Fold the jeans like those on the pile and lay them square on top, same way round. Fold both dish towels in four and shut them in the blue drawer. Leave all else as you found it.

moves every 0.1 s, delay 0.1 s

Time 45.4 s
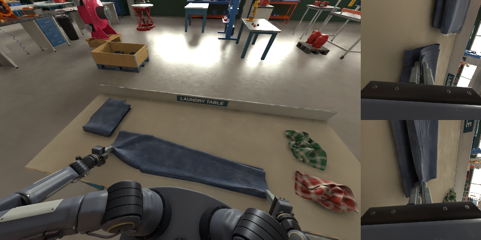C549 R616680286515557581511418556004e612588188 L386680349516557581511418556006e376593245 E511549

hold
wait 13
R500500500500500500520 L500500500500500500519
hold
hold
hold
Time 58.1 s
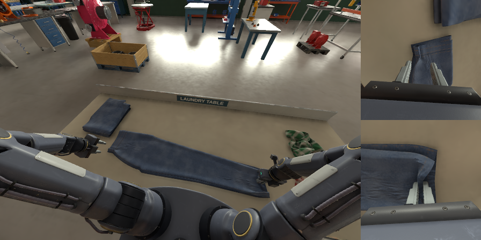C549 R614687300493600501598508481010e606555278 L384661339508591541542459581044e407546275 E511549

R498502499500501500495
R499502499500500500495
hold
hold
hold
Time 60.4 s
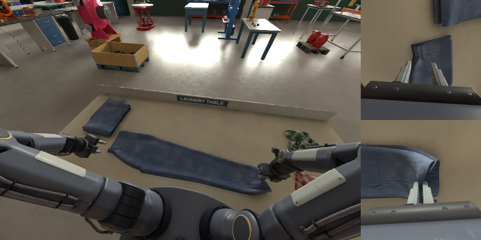C549 R608668301500600500598500481008e589539267 L384661339508591541542459581044e407546275 E511549

R479470503499500496500
R477470504499500496500
R476471505499500496500
R474473505499500496500
R472474505499500496500
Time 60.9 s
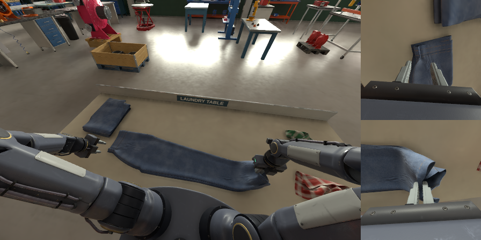C549 R596652304508600499598492481008e582534254 L384661339508591541542459581044e407546275 E511549

R471477506499500496500
R470480506499500496500
R469483506499500496500
R467486506499500496500
R467489507499500495500
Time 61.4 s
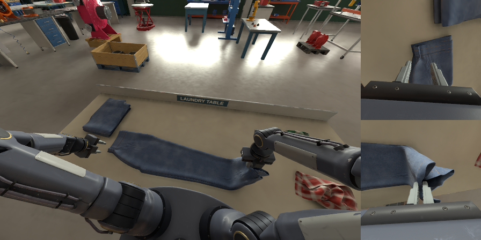C549 R580642307515599497597484481008e580533251 L384661339508591541542459581044e407546275 E511549

R466490507499500495500
R464490508499500496500
R464491507499500496500
R464493507499500496500
R465496507499500496500
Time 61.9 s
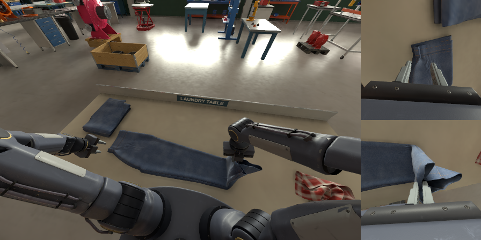C549 R562637311524597495595476481008e573532259 L384661339508591541542459581044e407546275 E511549

R465499507499500496500
R465501506500500496500
R465504506500499496500
R464507507499499496500
R465510507499500496500
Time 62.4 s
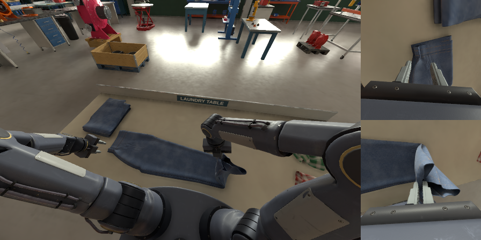C549 R544638315531595494593468482008e559533271 L384661339508591541542459581044e407546275 E511549

R465511507499500496500
R467512506500500496500
R468513506500500497500
R469515506499500496500
R470516506499500496500
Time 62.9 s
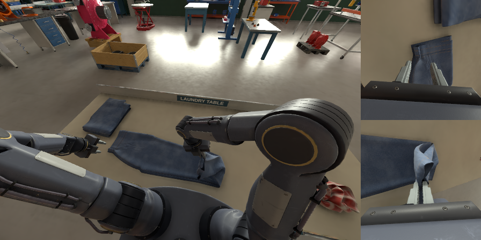C549 R526644319538592492590461482008e541539282 L384661339508591541542459581044e407546275 E511549

R472518505499500495500
R473520505499500495500
R474524505499500495500
R475526505500500495500
R477527505500500495500
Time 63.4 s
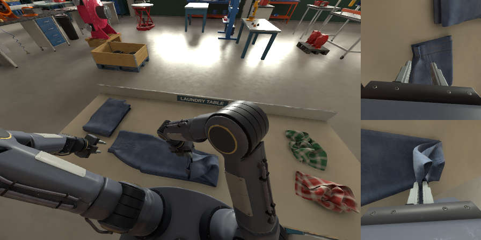C549 R511655322547588490586452483008e523550290 L384661339508591541542459581044e407546275 E511549

R478528504499500495500
R479529504499500494500
R480529504499499493500
R482529503499499492500
R484529502498500493500
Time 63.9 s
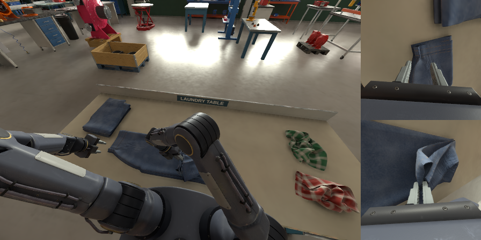C549 R500670324557582489580442484008e507568296 L384661339508591541542459581044e408545275 E511549

R488525502499500494500
R492517501499500496500
R496508500500500498500
hold
hold
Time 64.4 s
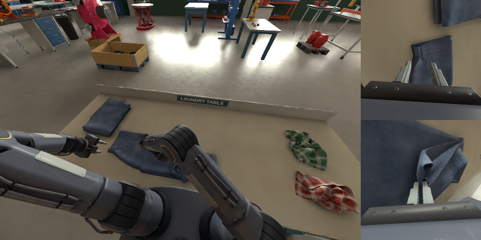C549 R495680325563576487575435485007e500579298 L385661339508591541542459581044e408545275 E511549

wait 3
R501499499
R501498499
hold
R501499499
hold
R501498499
R504492498500500501500
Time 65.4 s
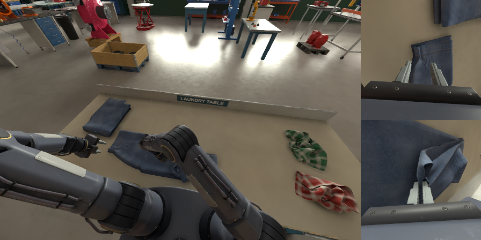C549 R495679325563577487575436485007e501578298 L385661339508591541542459581044e408545275 E511549

R507484497501500503500
R512476496501500505500
R515470495502500506500
R517468495502500507500
R518469495501500507500
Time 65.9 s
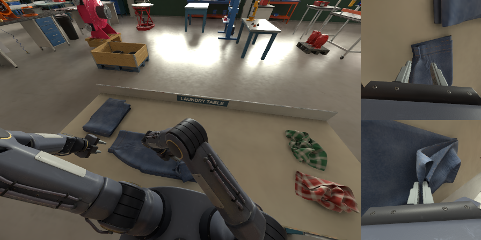C549 R500669324557581489580442484007e510563295 L385661339508591541542459581044e408545275 E511549

R519470495501500506500
R520470494501500506500
R521470494501500506500
R523470493501500506500
R523472493501500505500
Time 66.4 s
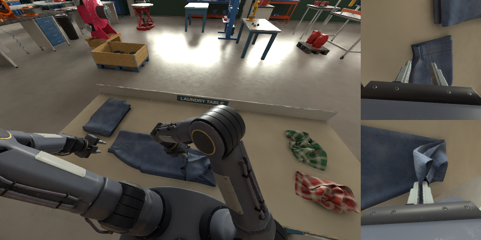C549 R510654322547588491586452483007e526547288 L384661339508591541542459581044e407546275 E511549

R524472493501500505500
R525474493501500506500
R527476493501500506500
R527478493501500506500
R528480493502500506500
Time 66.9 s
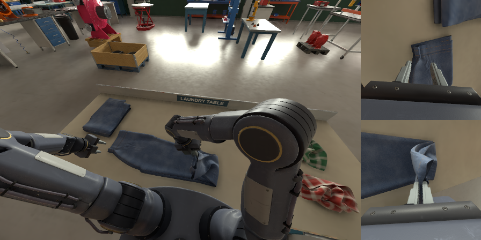C549 R523641319538592493591462483007e544536278 L384661339508591541542459581044e407546275 E511549

R529482492502500506500
R531483492501500506500
R531484492501500506500
R532484492501500506500
R532486491501500506500
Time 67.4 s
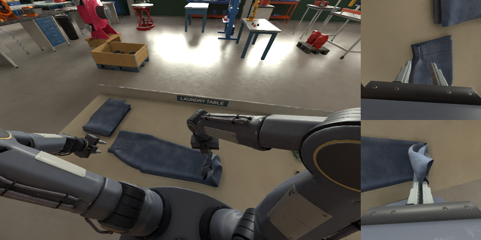C549 R538632316527596495594473482007e563532265 L384661339508591541542459581044e407546275 E511549

R534487491501500506500
R535488491501500507500
R534490492501500506500
R529493493501500505500
R520495495501501503500
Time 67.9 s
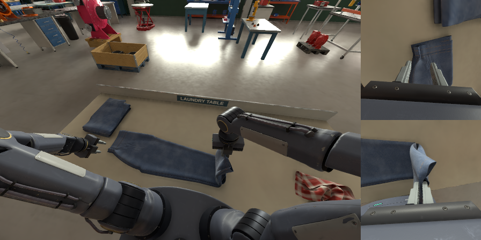C549 R554626312516599497597484482007e577532251 L384661339508591541542459581044e407546275 E511549

R510497497
R504499498500500500500
hold
hold
hold
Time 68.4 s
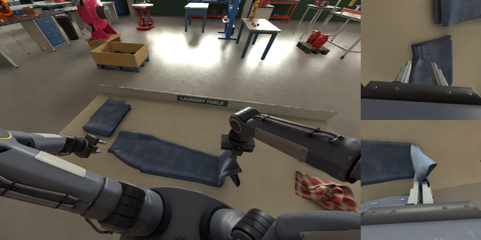C549 R558626311514599497597486481007e578532249 L384661339508591541542459581044e407546275 E511549

hold
hold
hold
hold
hold
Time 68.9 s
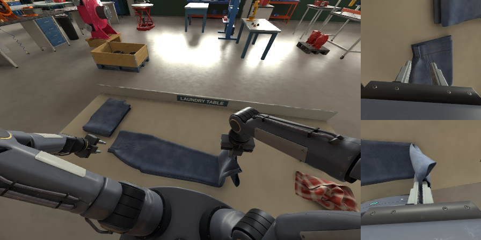C549 R558626311514599497597486481007e578532249 L384661339508591541542459581044e407546275 E511549

hold
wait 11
R508499498500500501500
R517500496501500503500
R527502493501500504500
R532503492501500504500
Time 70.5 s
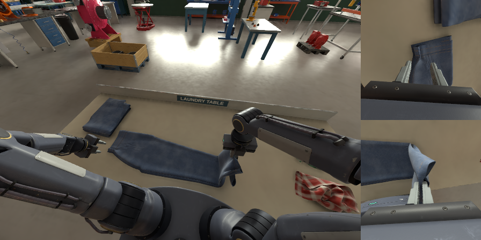C549 R563626310511599498598488481007e581533245 L384661339508591541542459581044e407546275 E511549

R534505491501500504500
R534507492501500505500
R532508492501500505500
R531509493501500505500
R530510493501500504500
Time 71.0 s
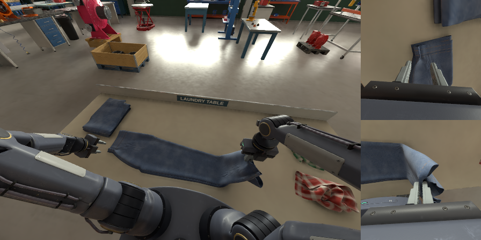C549 R579630307503600499598497481007e584534239 L384661339508591541542459581044e407546275 E511549

R529511494501500504500
R528514493501501504500
R528517493501501504500
R527520494501500504500
R527523494501500504500
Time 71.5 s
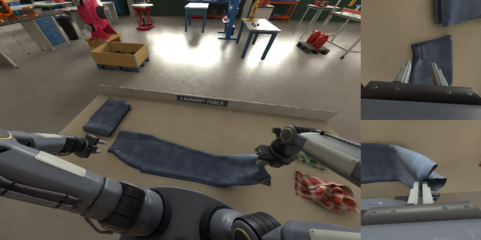C549 R593637304495600501598505481007e583533242 L384661339508591541542459581044e407546275 E511549

R526526494501500504500
R524526494501500504500
R521526495501500504500
R520527495501500504500
R519528495
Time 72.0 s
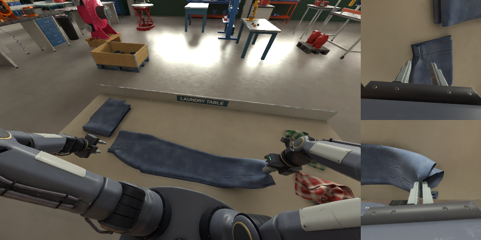C549 R605651302487599502597513481007e586535258 L384661339508591541542459581044e407546275 E511549

R518529495501500502500
R517530496
R515531496501500501500
R512533497
R509533497500500501500
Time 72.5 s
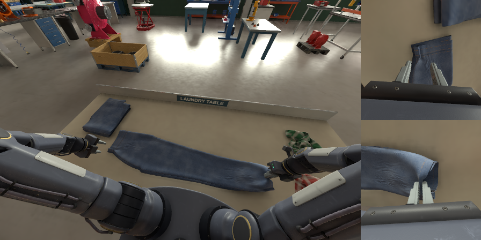C549 R614667300484599503597516481007e595543272 L384661339508591541542459581044e407546275 E511549

R505532498500500498500e514519524
R502533498499500496500
R500526498499500495500
R499519499499500496500
R499509499
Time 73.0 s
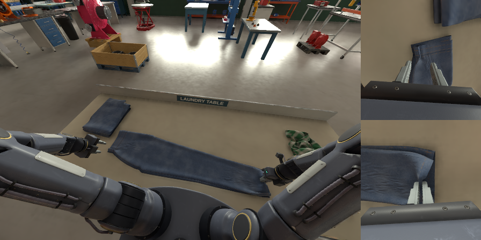C549 R616683300488599502597512481007e600552282 L384661339508591541542459581044e407546275 E511549

hold
hold
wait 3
R499500499
hold
hold
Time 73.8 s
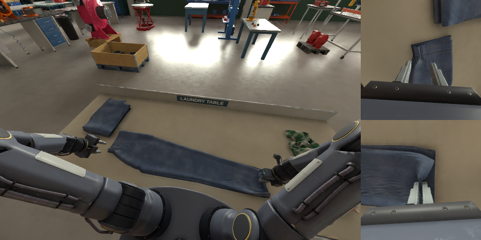C549 R615684300489599502598511481007e600553283 L384661339508591541542459581044e407546275 E511549

hold
R502499499500500500540
R504497498500500500540
R504490498500500498540
R503483497500500497540
R501479496500500496540
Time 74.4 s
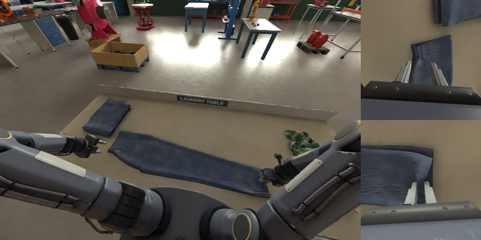C549 R616681299492600502598509481030e597550281 L384661339508591541542459581044e406546275 E511549

R500479495500500496530
R499478493499500495500
R499479492499500495504
R498483492
R499488494500500498500
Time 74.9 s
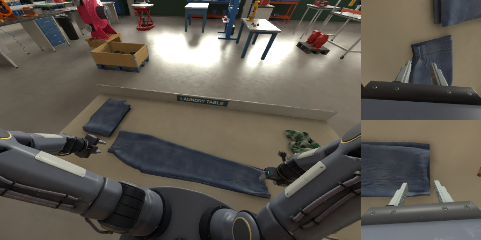C549 R616670296499600501598501481060e589542275 L384661339508591541542459581044e407546275 E511549

R500494496
hold
hold
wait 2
R499499500 B500499500
R498499500 B499498500
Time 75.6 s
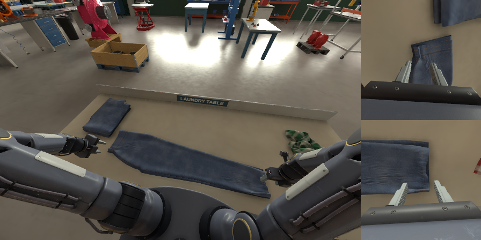C549 R616669296500600501598500481060e588541273 L384661339508591541542459581044e407546275 E511549

R497500500 B499497500
R497500501 B499496500
R496500502 B499495500
R495500502 B498494500
R494500502 B498493500
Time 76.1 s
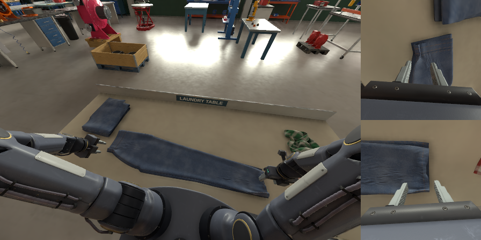C549 R614669297500600501598500481060e587541274 L384661339508591541542459581044e407546275 E511549

R492499502 B498492500
R492499503 B498491500
R492500504 B497490500
R491500504 B497489500
R490500505 B497488500
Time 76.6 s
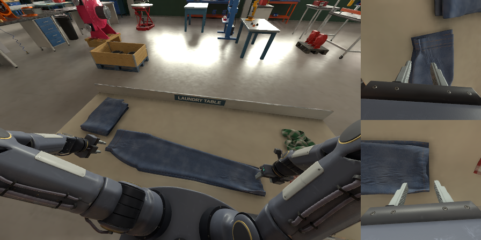C549 R609669299500600501598500481060e585540275 L384661339508591541542459581044e407546275 E511549

R489499505 B497488500
R488500505 B496487500
R487500505 B496487500
R487500506 B496485500
R488499506500500500500 B496485500
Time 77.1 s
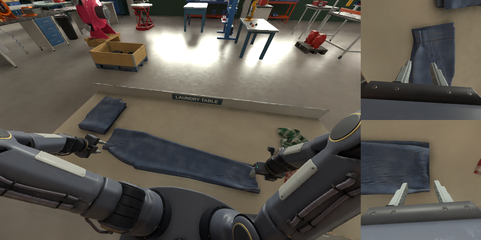C549 R603669302500600501598500481060e581540277 L384661339508591541542459581044e407546275 E511549

R486499507 B495484500
R486500506 B495484500
R485500506500500500500 B495484500
R485500507 B496484500
R484499508 B496483500
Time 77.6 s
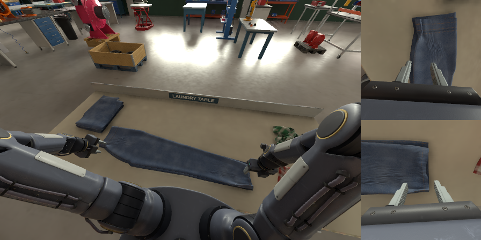C549 R595669306500600500598500481060e576539280 L384661339508591541542459581044e407546275 E511549

R484499508 B495482500
R485500507 B495482500
R485500507 B495483500
R484500508 B495483500
R484499508 B495483500
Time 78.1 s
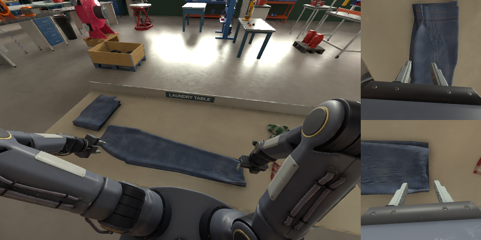C549 R587669310500600500598500481060e571539282 L384661339508591541542459581044e407546275 E511549

R484499507 B495482500
R486500507 B495483500
R485500507e486501505 B495483500
R485500506 B495483500
R485499507 B496483500
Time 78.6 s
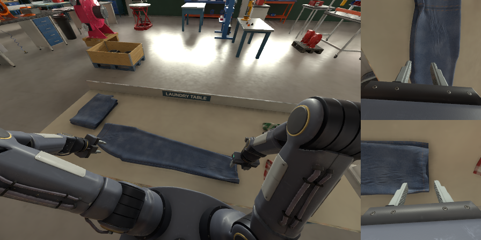C549 R579669315500600500598500481060e564539285 L384661339508591541542459581044e407546275 E511549

R486499507 B496484500
R487500506 B496485500
R486500506 B495485500
R487499506 B496485500
R488499506 B496486500
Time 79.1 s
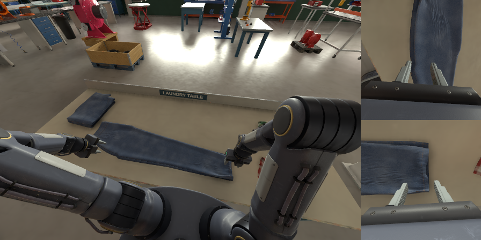C549 R572669318500600500598500481060e559540286 L384661339508591541542459581044e407546275 E511549

R489500506 B496486500
R489500505 B496487500
R490500504 B497488500
R490500504 B497489500
R491499504 B497490500
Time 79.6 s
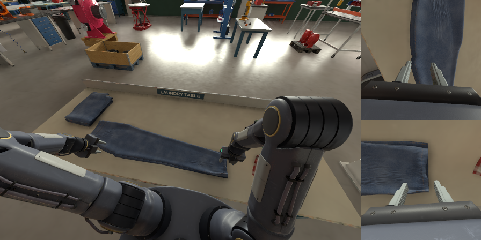C549 R566669321500600500598500481060e554541288 L384661339508591541542459581044e407546275 E511549

R492499503 B497491500
R493499503 B498492500
R494500503 B498492500
R495500502 B498493500
R496500501 B498494500
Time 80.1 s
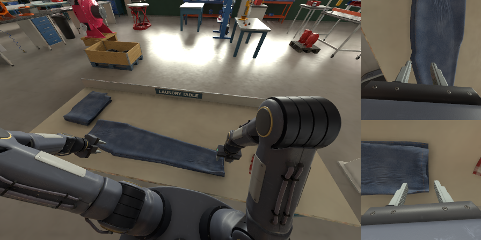C549 R562669323500600500598500481060e552541288 L384661339508591541542459581044e407546275 E511549

R497499501 B499496500
R497499501 B499497500
B500498500
R499500500
hold
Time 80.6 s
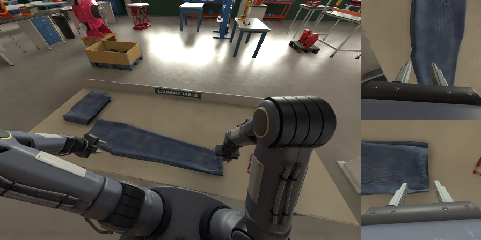C549 R561669324500600500598500481060e551541288 L384661339508591541542459581044e407546275 E511549

hold
hold
R500500498 L511496503499503501500
R500500497501500500500 L524493507497506502503
R500500496502500500500 L537489513495510502500
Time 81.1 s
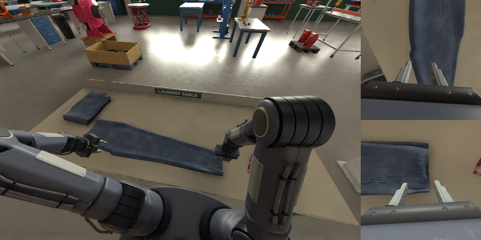C549 R560669324500600501598500481060e551541288 L388660341509592539546461580044e409544276 E511549

R500500495502500500500 L545488515493512503504
R499500494502500500500 L549489516493513503500
R498501495502500499500 L550490516493513503505
R498501494502500499500 L549491514493513503500
R499501495502500500500 L550491514492513503500
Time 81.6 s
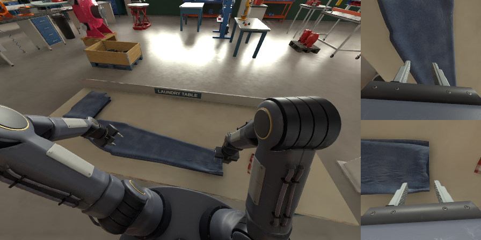C549 R559669322501600504598500481060e550540287 L412655349511596525565474572049e417541282 E511549

R499500495502500500500 L550493512492513503500
R499501495502500500500 L548494512493513503500
R498501495502500500500 L548495510493513503500
R499501496502500500500 L548495508493513503504
R499501496502500499500 L548496506493513503500e504508524
